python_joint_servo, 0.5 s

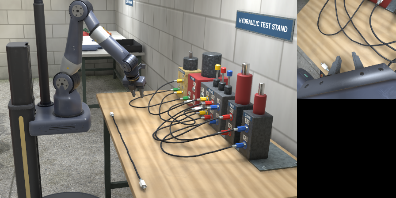R joints 23 19 112 39 50 -105, 424 -39 138, 29 41 -87, 83 -56 1, 36. Torso joints 515. Base. Camera 45 -1804 694, 23 92 -30, 97 -23 2
arm.servo_j([0.409, 0.334, 1.947, 0.688, 0.873, -1.838])
arm.gripper.move(0.036)
torso.move(0.515)
base.move(0.000, 0.000, 0.000)

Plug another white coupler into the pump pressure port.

arm.servo_j([0.395, 0.292, 2.169, 0.684, 0.898, -2.234])
